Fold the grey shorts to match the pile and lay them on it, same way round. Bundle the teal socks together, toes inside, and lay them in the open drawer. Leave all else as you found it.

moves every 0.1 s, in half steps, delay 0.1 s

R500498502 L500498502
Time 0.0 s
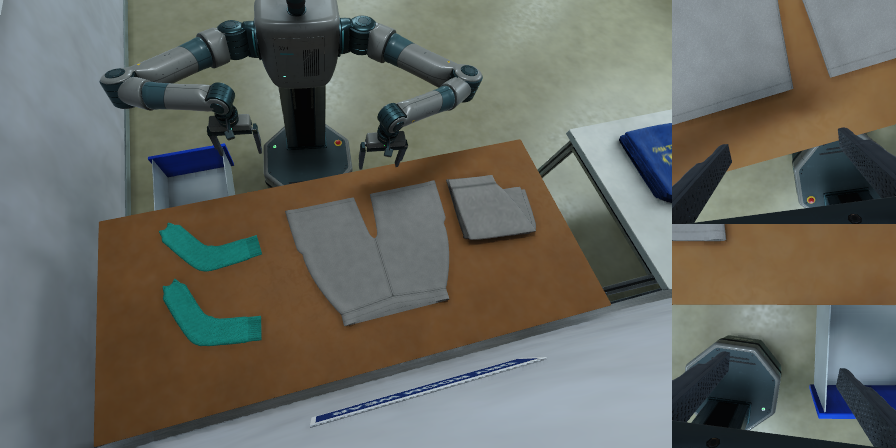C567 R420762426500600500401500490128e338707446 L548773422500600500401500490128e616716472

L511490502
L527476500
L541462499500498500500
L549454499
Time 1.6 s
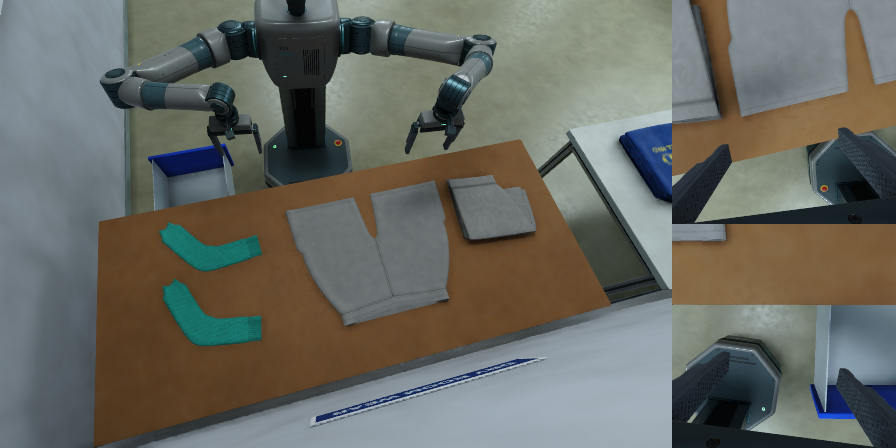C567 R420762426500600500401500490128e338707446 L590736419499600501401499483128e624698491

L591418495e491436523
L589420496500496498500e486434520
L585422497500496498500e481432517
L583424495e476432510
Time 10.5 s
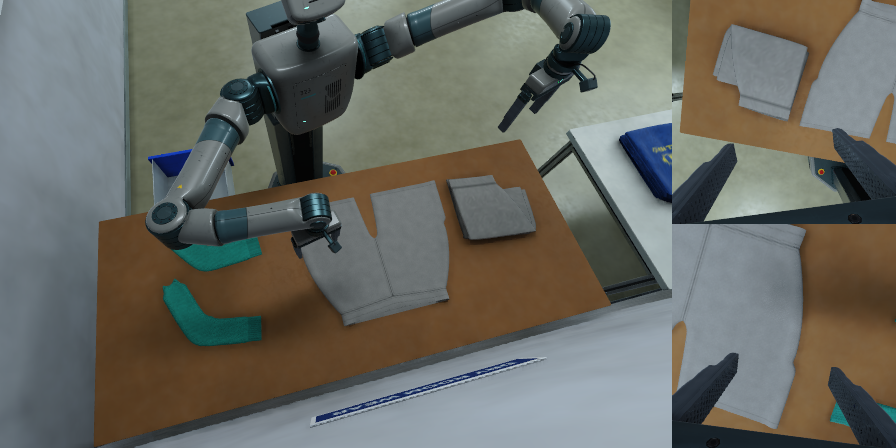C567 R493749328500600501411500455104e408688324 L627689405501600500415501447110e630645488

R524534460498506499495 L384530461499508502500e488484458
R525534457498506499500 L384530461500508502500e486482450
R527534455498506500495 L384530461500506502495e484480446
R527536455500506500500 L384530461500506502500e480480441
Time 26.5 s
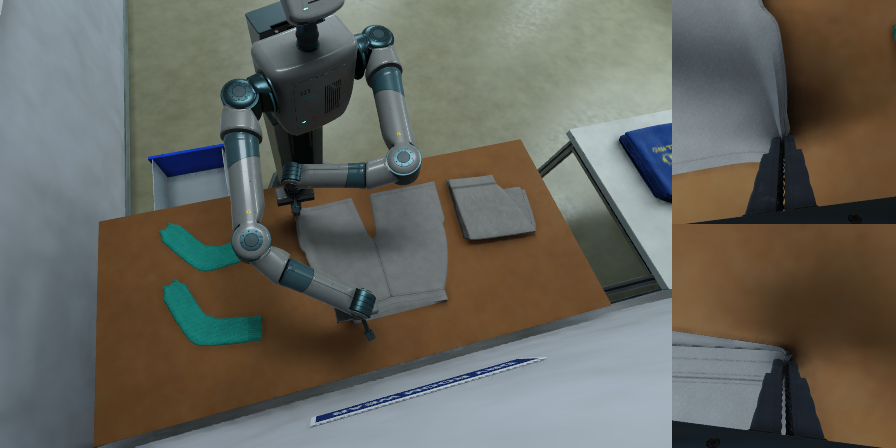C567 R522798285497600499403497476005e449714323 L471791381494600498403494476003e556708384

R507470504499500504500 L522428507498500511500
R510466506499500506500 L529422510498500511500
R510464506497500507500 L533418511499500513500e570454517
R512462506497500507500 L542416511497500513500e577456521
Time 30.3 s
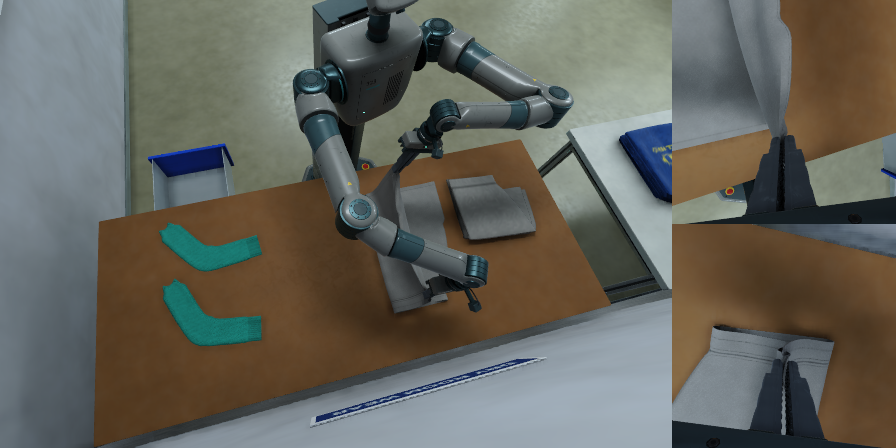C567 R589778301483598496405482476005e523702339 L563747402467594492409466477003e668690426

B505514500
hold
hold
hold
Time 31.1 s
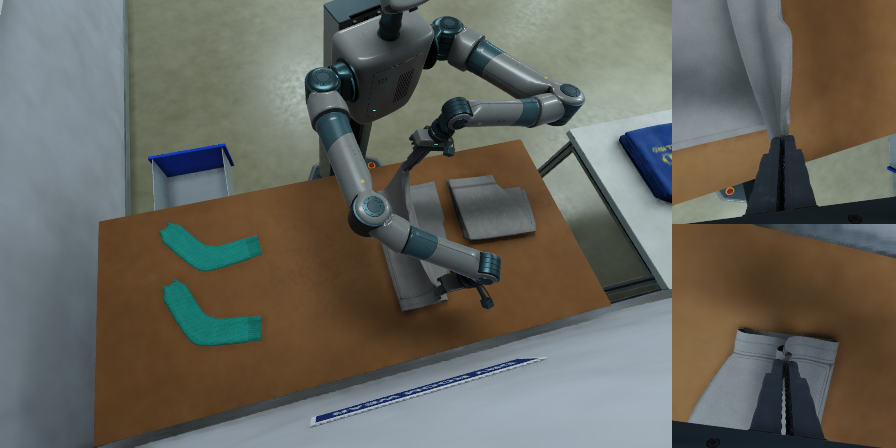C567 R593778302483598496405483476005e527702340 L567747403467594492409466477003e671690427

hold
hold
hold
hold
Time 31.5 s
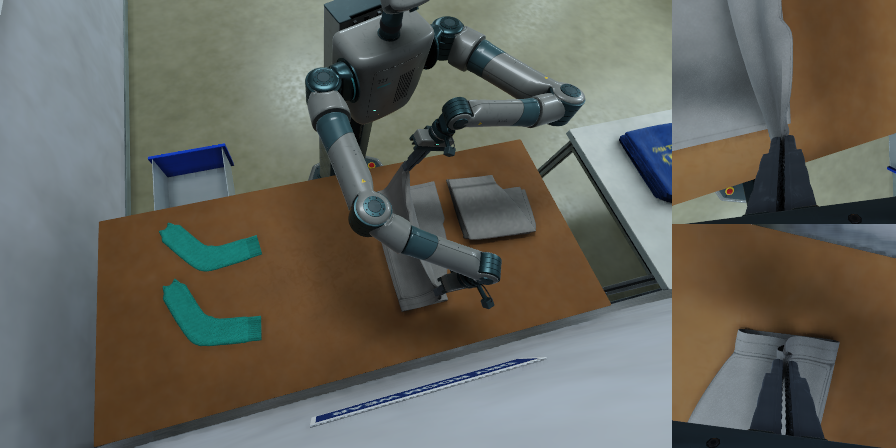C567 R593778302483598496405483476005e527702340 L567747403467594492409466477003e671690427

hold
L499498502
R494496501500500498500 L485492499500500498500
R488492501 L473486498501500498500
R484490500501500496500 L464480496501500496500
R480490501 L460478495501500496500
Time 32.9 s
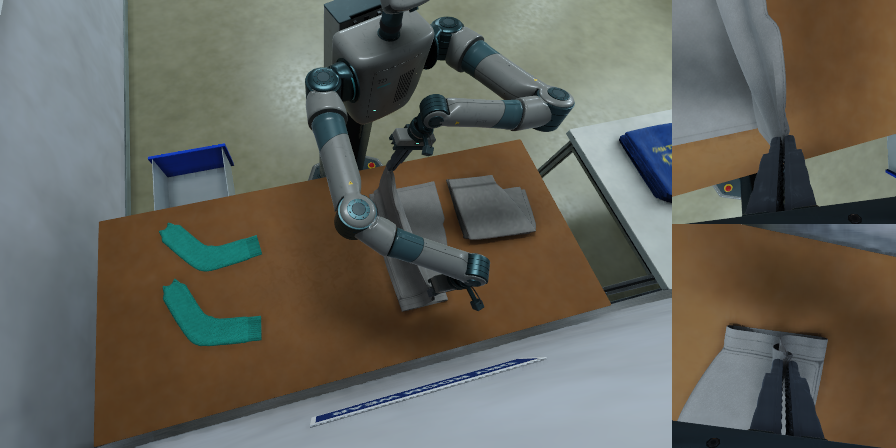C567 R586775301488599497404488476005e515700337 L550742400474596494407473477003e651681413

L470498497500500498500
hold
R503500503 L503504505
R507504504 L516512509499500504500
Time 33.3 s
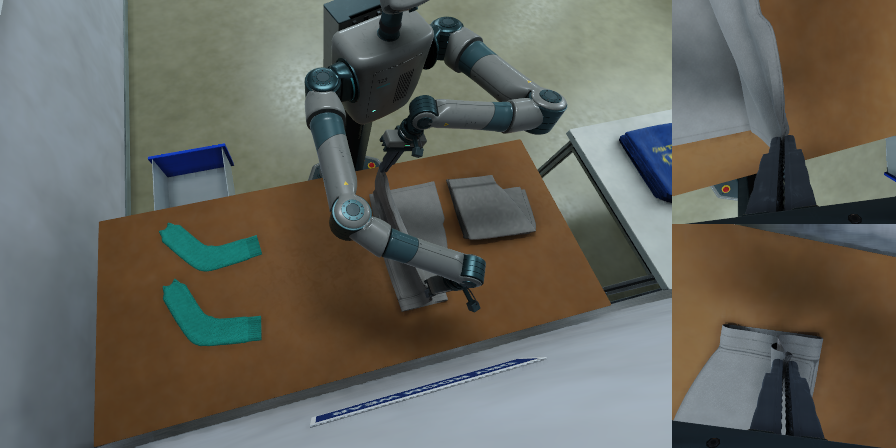C567 R585775300490599498404489476005e514700336 L546742398475597493406474477003e647680411

R510508506499500502500 L525518511
R512510506 L529522512499500506500
R512512506497500505500 L534524513
R512512506 L536528514499500506500
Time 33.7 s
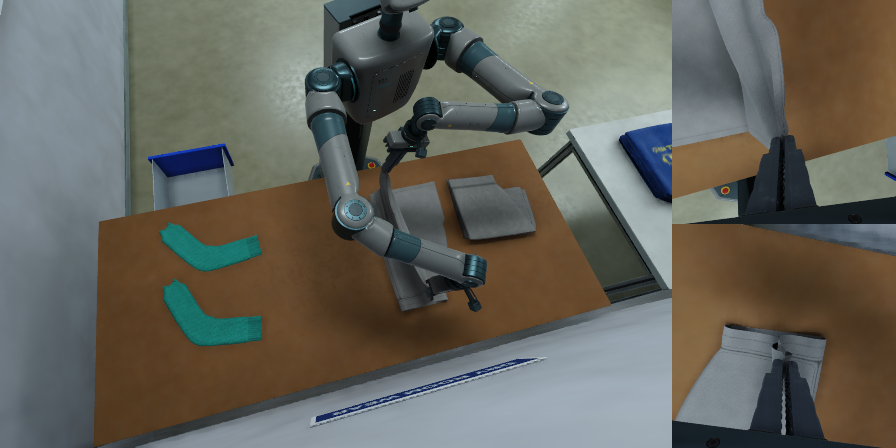C567 R586776301488599497404488476005e516701337 L550746400472596493407472477003e653684414

R514514507497500505500 L540532515499500506500
R516516507497500505500 L545536516498500509500
R518520506497500507500 L551542517498500509500
R520522506497500507500 L557548518498500509500
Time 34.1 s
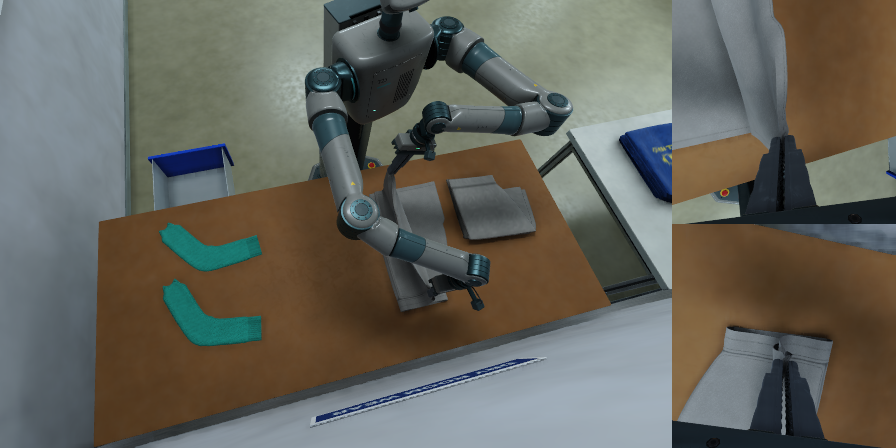C567 R588779301486599496404485476005e521703338 L556751402469595492408468477003e662692419

R520524508497500507500 L562554519498500511500
R520526508498500509500 L564558520496500511500
R520526508498500509500 L568562521496500511500
R520526508498500509500 L571564523496500511500
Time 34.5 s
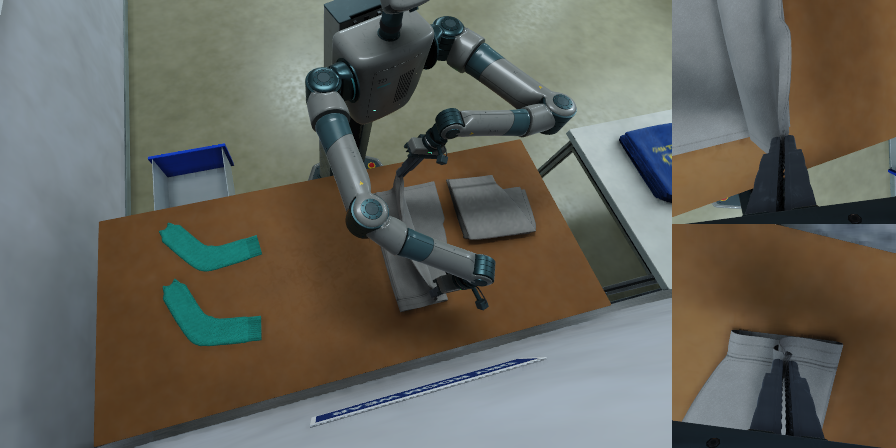C567 R592784302481598495405481476005e528705340 L567761404463592491410462478003e675703431

R518528506496500509500 L571568523496500511500
R518530506496500509500 L571572523496500511500
R515528505496500509500 L571572523496500511500
R513526505497500507500 L568572521498500511500e557552612
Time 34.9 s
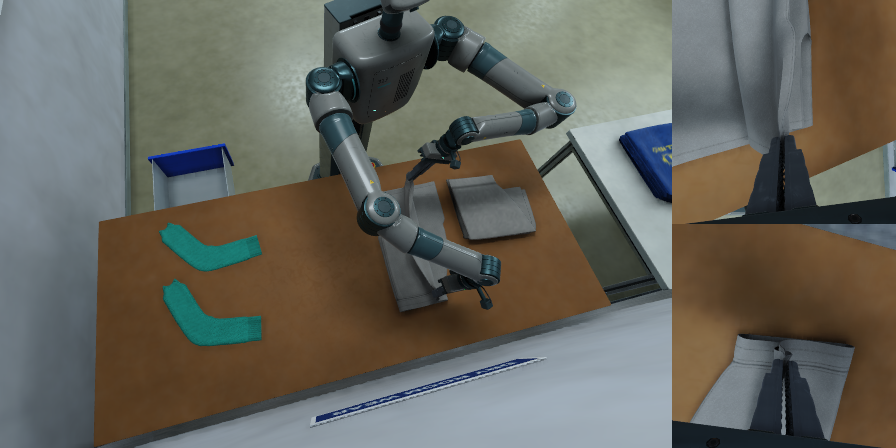C567 R595789303476597494406475477005e536708344 L579772408457589489413455479003e687715449

R512524506497500507500 L564570520498500511500e547546608
R509524504497500507500 L560566519498500511500e540538602
R509524504497500507500 L555562518498500509500
R507520503497500507500 L553558515498498509500
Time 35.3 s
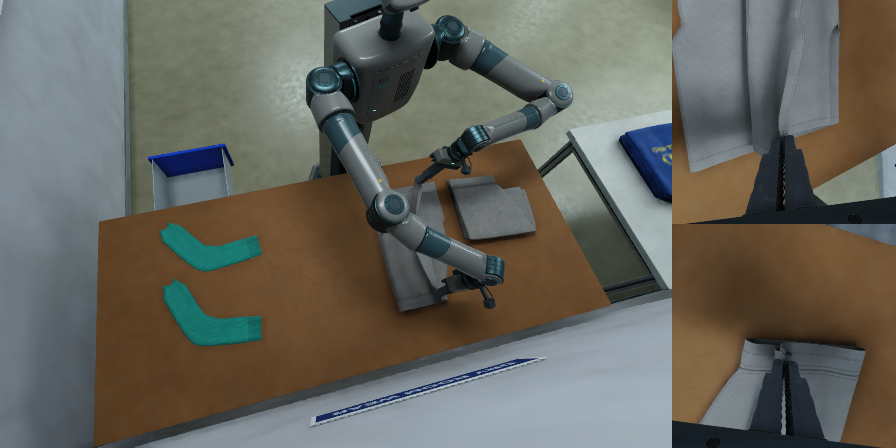C567 R598794303472596493407471477005e543712347 L591786411450586488416449480003e694722466

R507518503 L546552514497498507500
R503516503497500505500 L540546513497500507500
R503514503 L533540511497500507500
R500512502499498504500 L531536509
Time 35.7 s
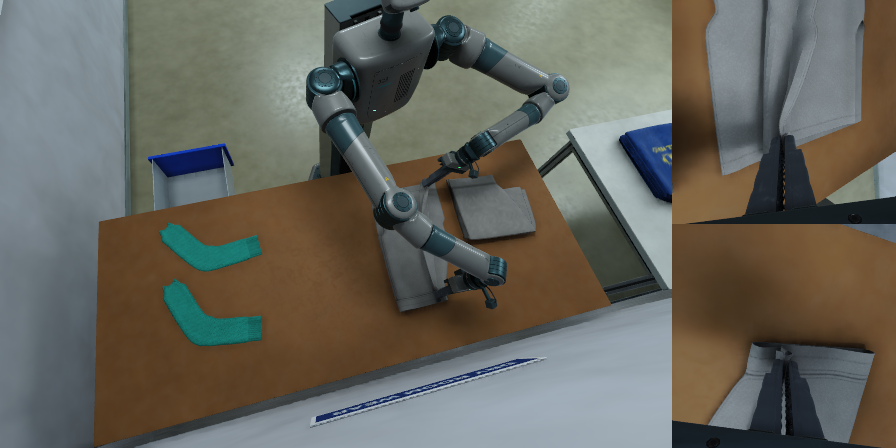C567 R599797304469595492408468478005e547714350 L599794413447584487419445480003e697726478

R500510502 L527532508499500504500
R500510502499500504500 L525528509499500504500
R499506502499500502500 L516520507
R499502502
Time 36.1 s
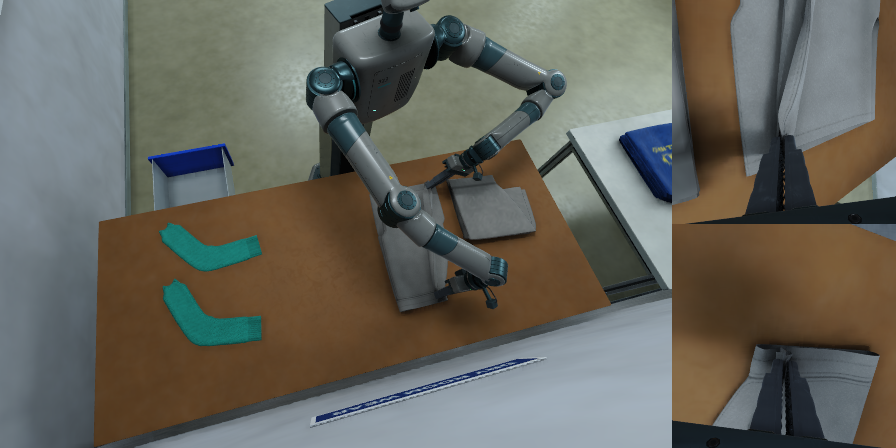C567 R600799304467594492409466477005e551716352 L603799414444582486420443480003e698728484

L500502502
hold
hold
hold
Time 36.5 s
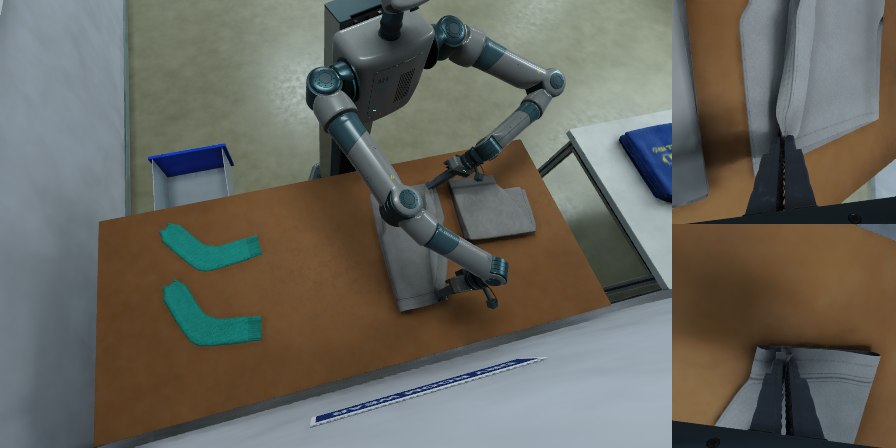C567 R600799304467594492409466477005e551716353 L604800414444582486421443480003e698728484

hold
R499498502500500500510 L500498502500500500511
R503496503500500500519 L503496503500500500521
R507496504501500498500 L507492504
R512494506501500496506 L511490504500500500506
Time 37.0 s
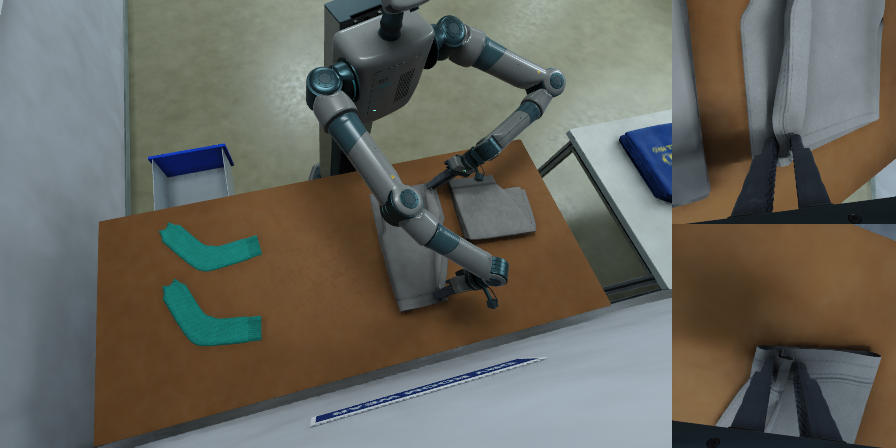C567 R601799304467594492409466477024e552716353 L604799414444582486421442480024e698728485

R516494509502500491500 L515490505
R521494510502500489500 L520490506
R525494509503500487500 L526492506501500498500
R529492510503500485500 L531492509501500496500
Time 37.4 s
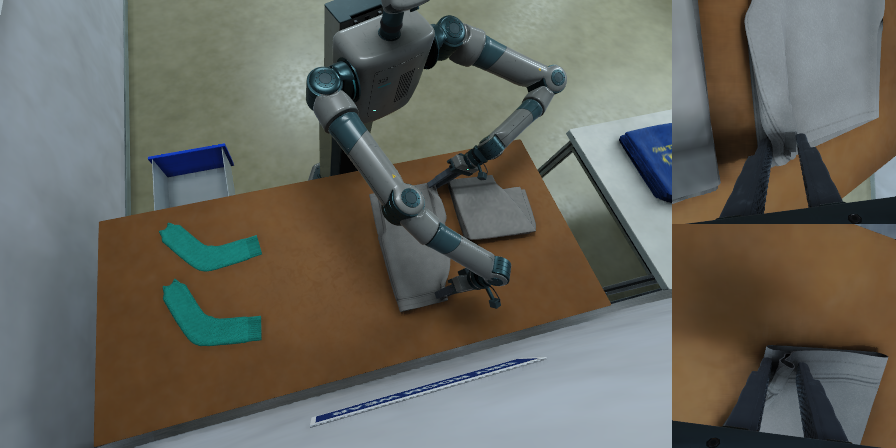C567 R604799305471595493407470477030e552715353 L607798415444582486421442480030e699726488

R531486509504500483500 L535488510502500491500
R529478512504500483503 L537480510502500489503
R523462511504500481500 L537464508503500485500e508460500
R515448511504500483505 L532448505504500481506
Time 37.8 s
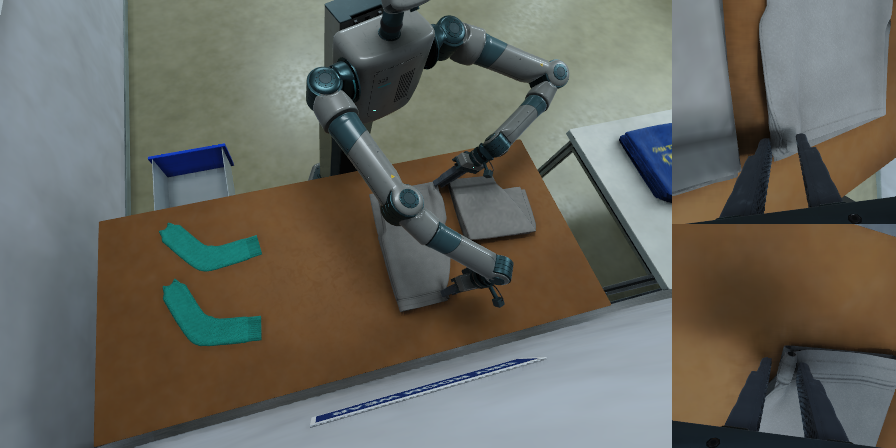C567 R610796306480598495405479476033e550713351 L614796417448584487418446480033e701722491

R496440509505500485500 L518436500507500478500
R477438507503500487506 L504428493507500476506
R463438509504500489500 L495424487506500474500
R457440508504500489506 L490422484506500474506
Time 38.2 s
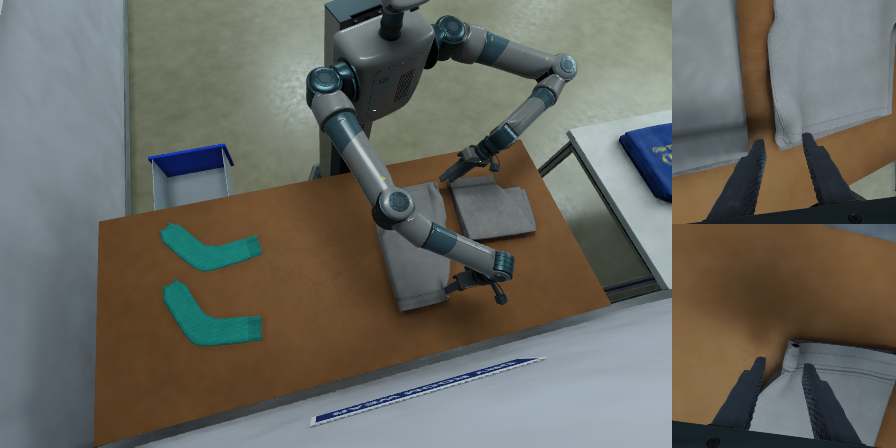C567 R610787307488599496404488476044e538707344 L617785416459591489412457478044e701713484

R450438507504500491500 L488420482507502476500
R444440507502500491503 L485420479507502478504
R434440509503500493500 L480418474505500478500e475430409
R426442509503500495504 L474418469506500480503
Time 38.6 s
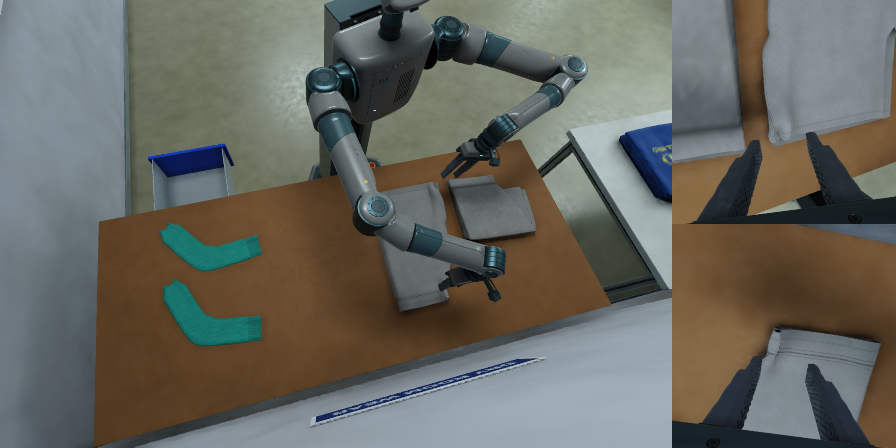C567 R602777308494600497403493476053e523702339 L615772413472596493407471477054e698703470

R416442509503500495500 L469416464504500483500
R409442507503500495503 L466416459505500485503
R403444508 L463414457505500485500
R399444509501500498503 L461414456505500485504
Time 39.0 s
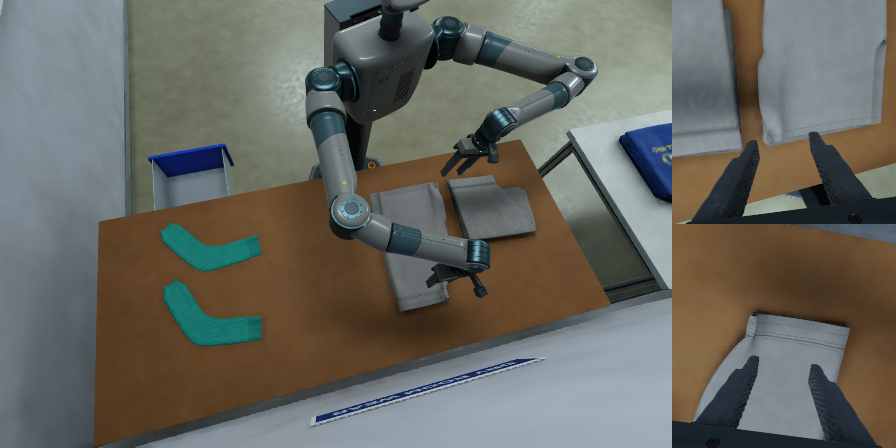C567 R586767309497600498403497476060e506697335 L610757405483598496404482476060e692690455

R399444509 L461414456503500485500
R399444509501500498504 L461414456503500485503e440424428
R399444509 L461414456503500485500e435420433
R401444508503502497503 L463414455503500485503
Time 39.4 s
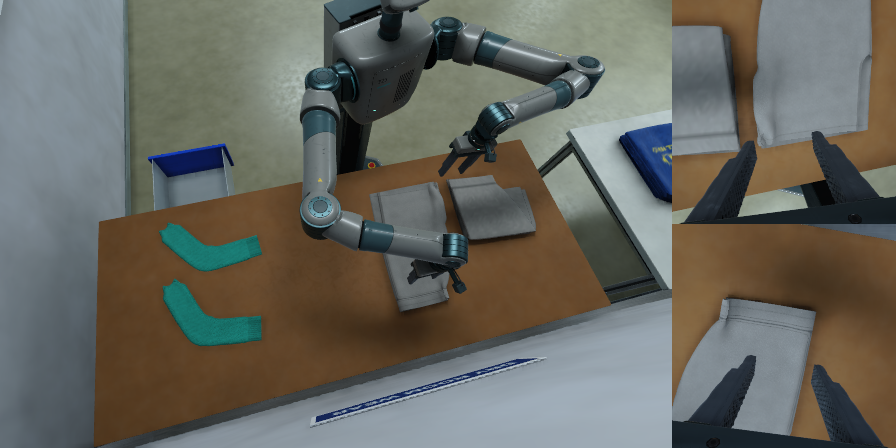C567 R569757310499600498403499476067e487693335 L604742398492600498403491476067e682677442

R402444510 L463414455503500485500
R406446509 L464420459503500487500
R434460509502500500500 L475442471
R464478506 L487468487501500496500
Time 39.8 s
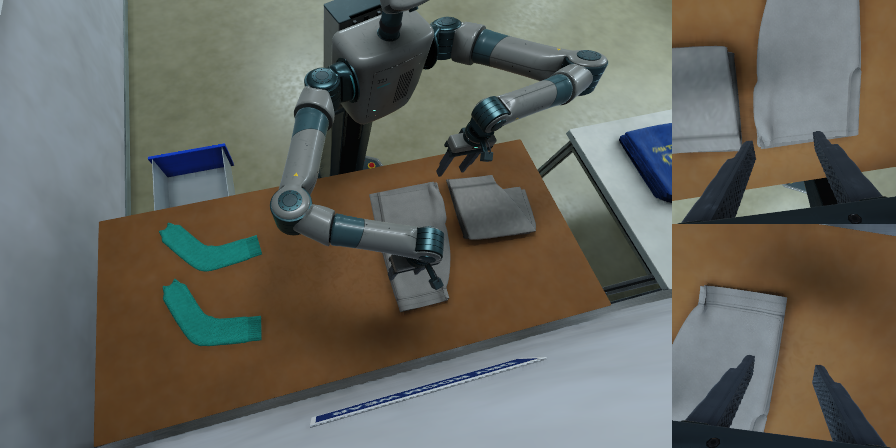C567 R553749311501600500403500476070e472690337 L597729390499600500403499476070e671666434

hold
hold
hold
hold
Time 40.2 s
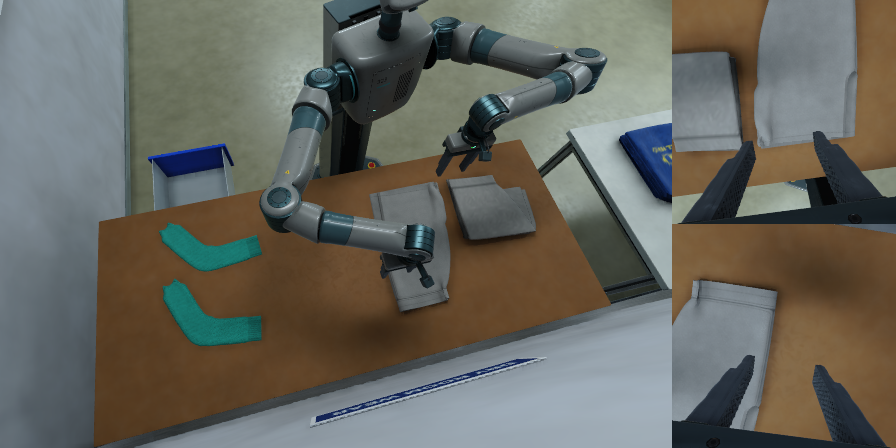C567 R552748311500600500403500476070e471690337 L597728389500600500403500476070e670665433

B501500496
B503502483
B507504465
B510505450
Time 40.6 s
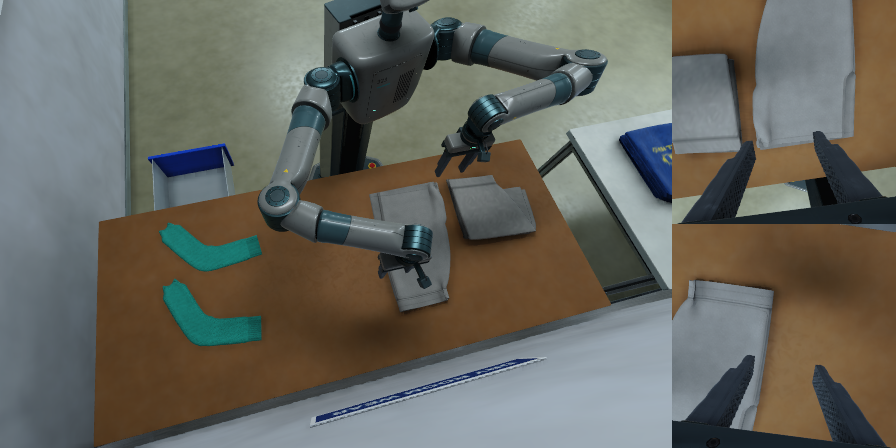C567 R544748310500600500402500482070e465690340 L593728386500600500402500481070e668665425

B512505442
B513505439
B512505442
B510504452
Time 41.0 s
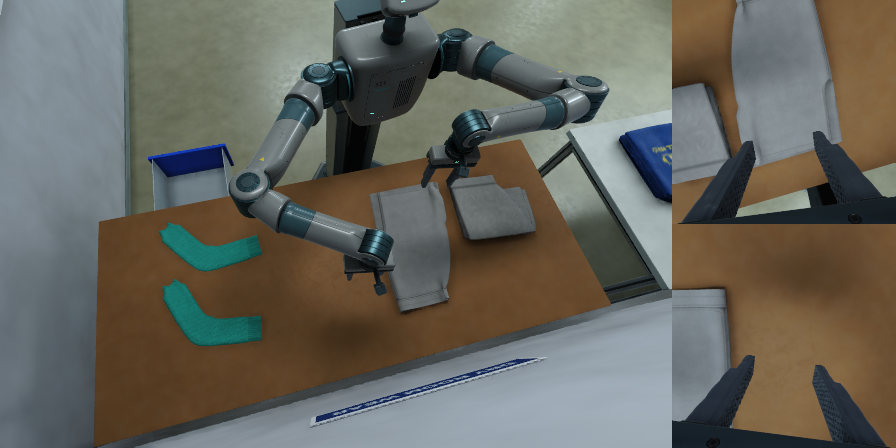C567 R516748307500600500400500500070e444690352 L578728373500600500400500499070e659665399

B506503467
B502502485
hold
hold
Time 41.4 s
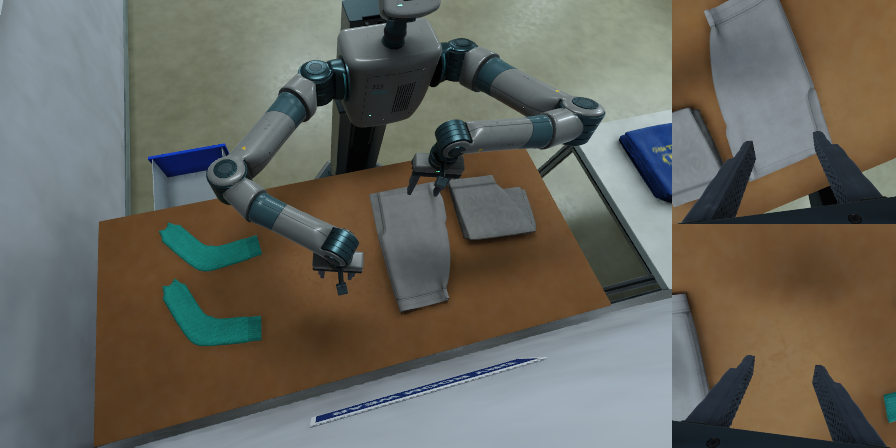C567 R507748309500600500400500506070e437690357 L573728370500600500400500505070e655665391

hold
hold
hold
hold
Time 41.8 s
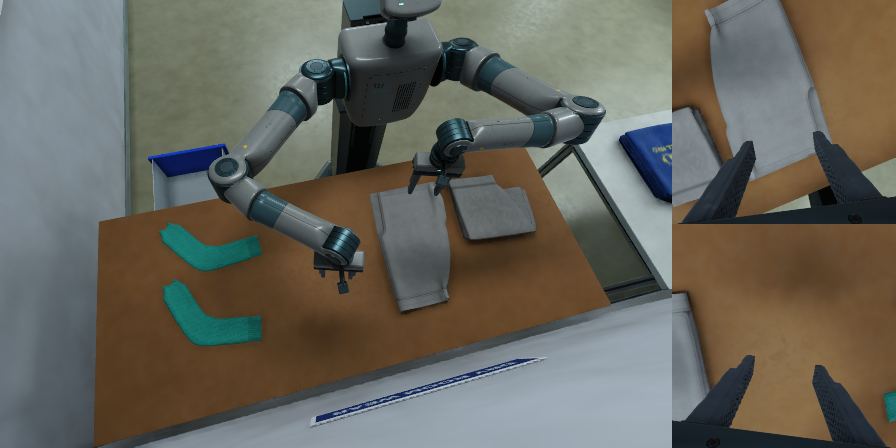C567 R507748308500600500400500506070e437690357 L573728370500600500400500505070e655665391

hold
R520506499500510500500 L520510489498510500500
R536514494502520500497 L539522473499520502497
R549522489501528498500 L552534459499528502500
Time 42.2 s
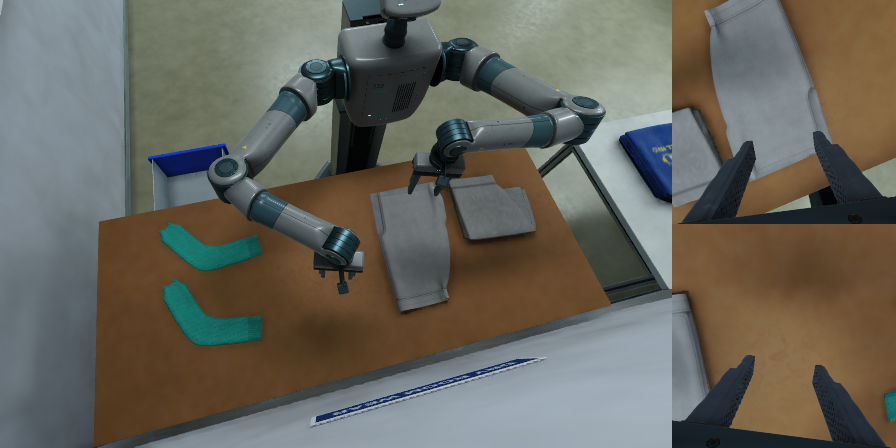C567 R508749308500600500400500508070e440690356 L574729369500600500400500508068e657667391

R557524487501532498500 L559536454499532504500
R555524487501532498500 L558536456499532502500
R553524490501532498500 L556534456499532502500
R553522490501532498500 L556536458499532502500
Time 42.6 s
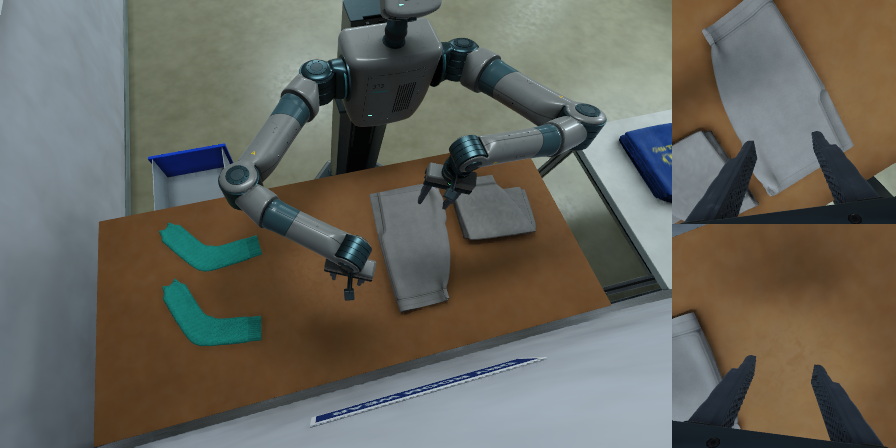C567 R518754305502600502404501528067e447692352 L585736360498600500404498528067e664675393

R553522490501532498497 L556536456497532503497
R555524487501532498500 L558536456497532503500
R555524487501532498500 L558536456497532503500
R555524487501532498500 L558536456497532503500
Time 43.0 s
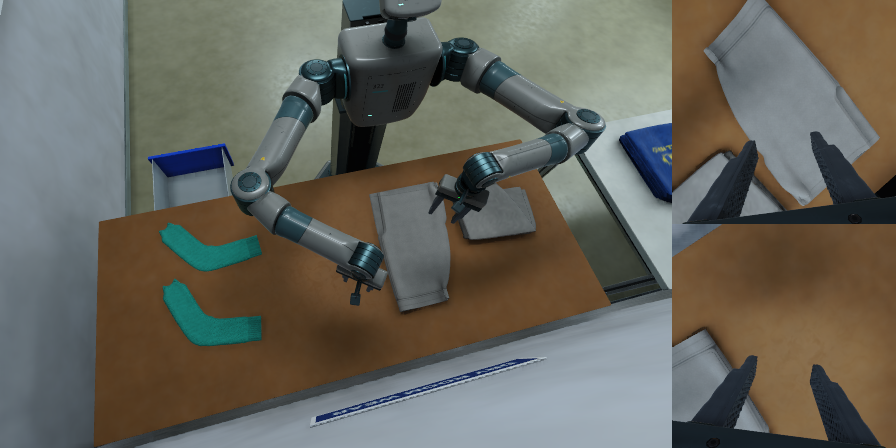C567 R526757303503600503410502544064e454694349 L593741353496600500410496544064e670682396

R553522490501532498497 L554536457499532502500
R553524490501530498500 L553534455499530502500e516528509
R553524490501530498500 L549536456499530502496
R551526490502530500500 L545538455496530501500
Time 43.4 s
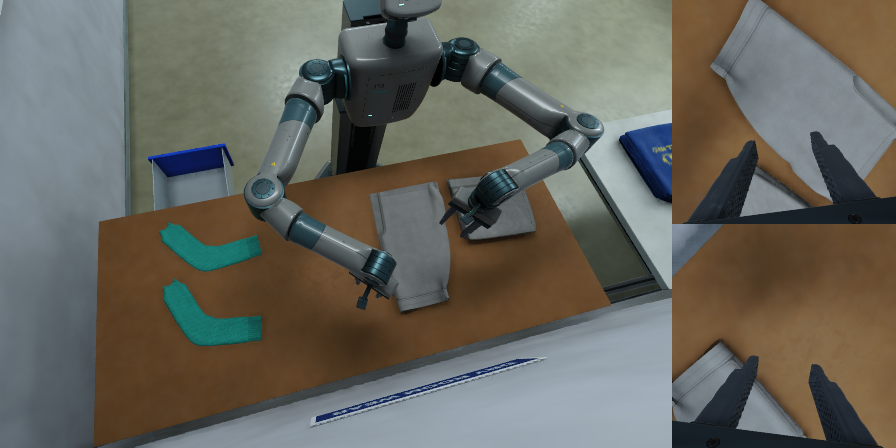C567 R535762301505600503420502560061e462697347 L602748346494600500420495560064e674687397

R551524490502530500500 L539540456496528501500
R550526493502528500500 L529542456496528501500
R548528493501526498500 L520542454499526502500
R544530496501524498500 L510544453499524502500
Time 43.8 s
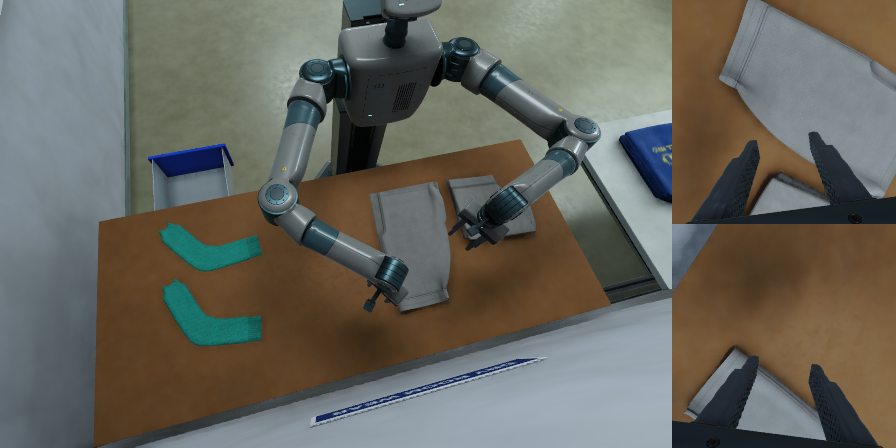C567 R545767299506600504432501574061e470699345 L609756337492600500433495574060e674693397

R542530494502524500500 L503546452499524502500
R542530496502524500500 L497548451496524501500
R540530497502522500500 L495550452496522501500
R541530499502522500500 L493550450496522501500
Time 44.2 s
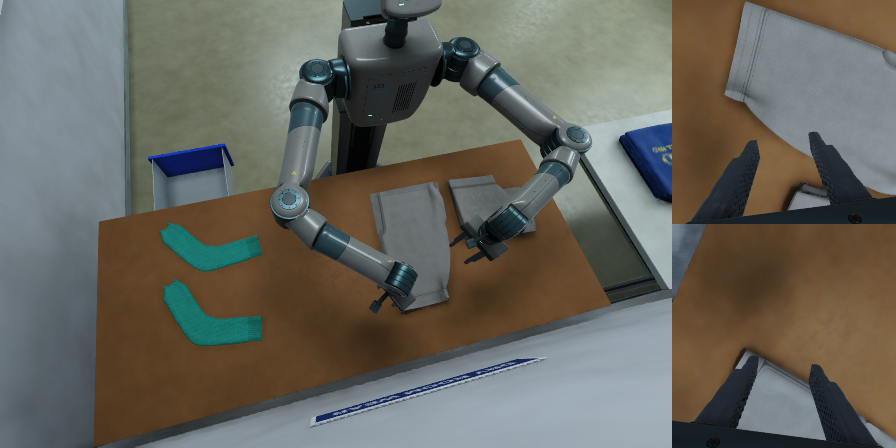C567 R551772298507600505442500581061e477702344 L609763329491600501442494581060e669698393

R541530499502522500500 L491550451499522502500
R541530499502522500500 L491550451499522502500
R541532499502522500497 L491550451497522503500
R541532499502522500500 L491550453496522501500e453528474
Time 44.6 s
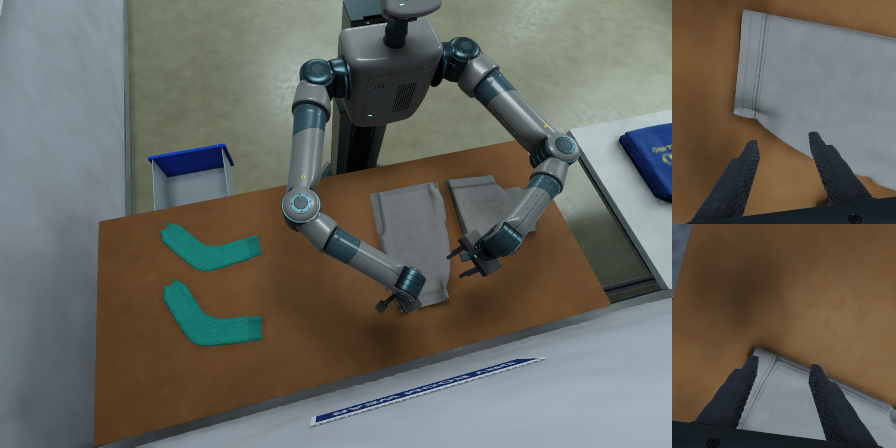C567 R559778297508600506454498589058e484706343 L607773319490599502455494589060e663704389

R543532498502522500500 L491548453496522501500e448522471
R541530499502522501500 L491548453498522500500e442524470
R541532499502522501500 L491548451497522503500
R540532497502522500500 L491550451497520503500
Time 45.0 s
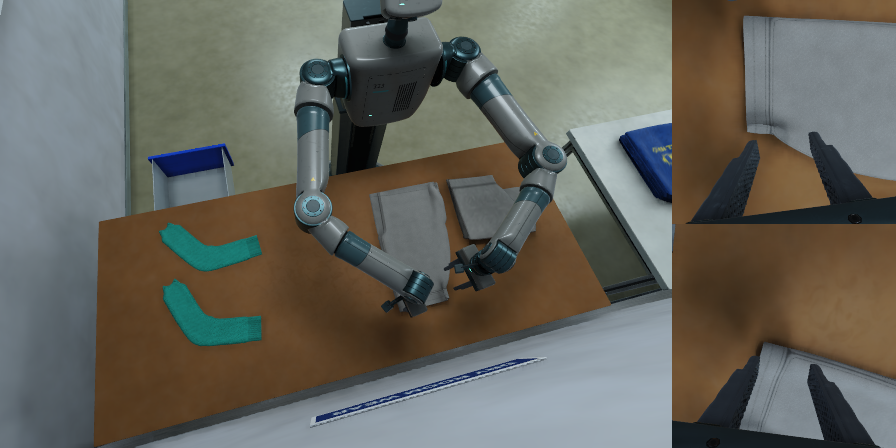C567 R565783297508599507465496594058e492709343 L606780312489599503466494594060e654708384

R538530497502522500500 L491546453496520501500
R529520500 L493534469498514500500
hold
L499504496
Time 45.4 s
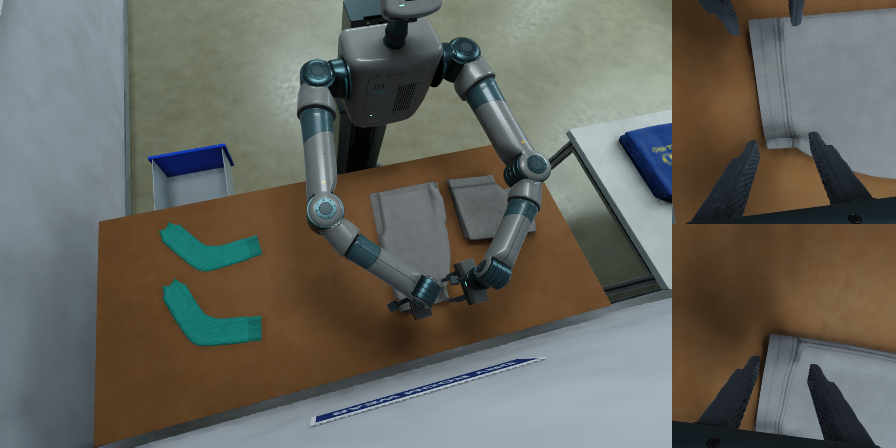C567 R571788296508599507475495597058e498712344 L605788305488599503475494597060e646712381

hold
hold
hold
hold
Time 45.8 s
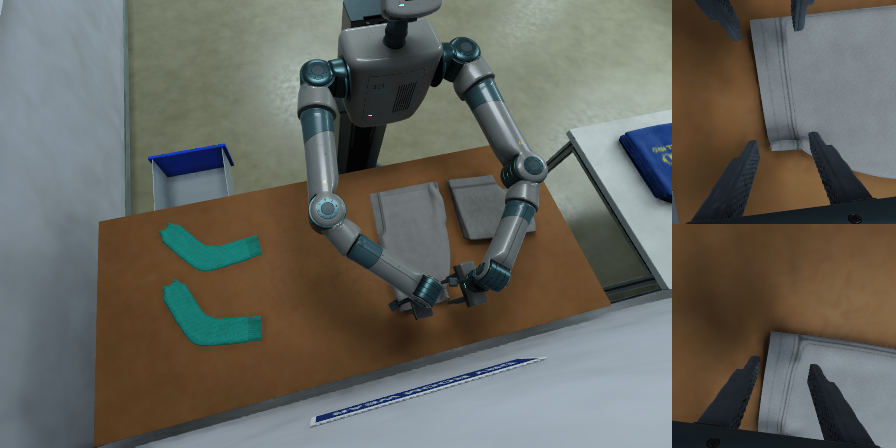C567 R571788296509599507476495597058e498712344 L605788304488599503476495597060e646712381

hold
R497496503 L497496505
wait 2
R499498502
hold
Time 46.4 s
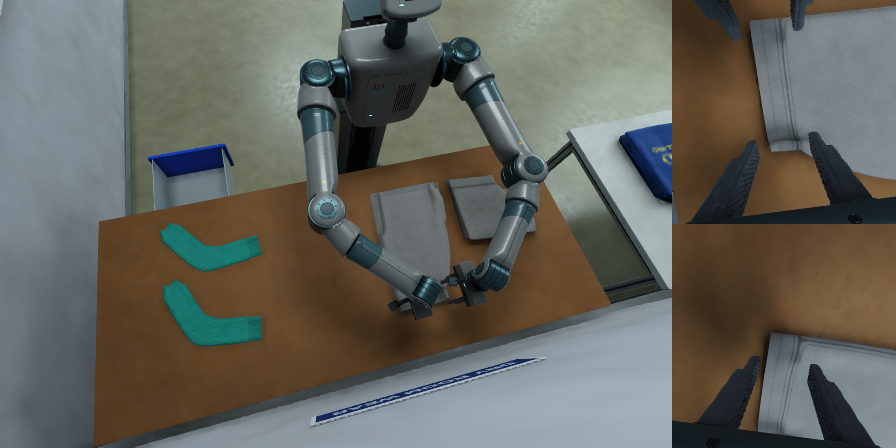C567 R571788296509599507476495597058e498712344 L605788304488599503476495597060e646712381

hold
R496516501501502496496 L483516496499500502494
R496532499503502493494 L469534491497500507492
R493548497 L469548491
R497550497501500496500 L482550494
R500546500 L494546499
